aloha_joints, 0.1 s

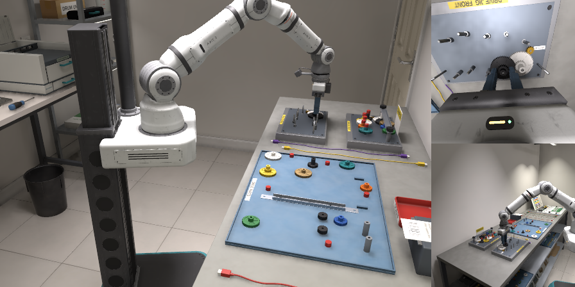R joints -22 51 77 0 52 41, 663 240 72, -1 0 -100, 33 94 0, 27. Torso joints 552. Base. Camera 174 -1234 615, 5 91 -42, 100 -5 0
[-0.379, 0.892, 1.341, -0.001, 0.914, 0.716, 0.24, 0.552, 0.000, 0.000, 0.000]

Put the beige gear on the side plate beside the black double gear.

[-0.376, 0.864, 1.351, -0.001, 0.932, 0.713, 0.24, 0.552, 0.000, 0.000, 0.000]
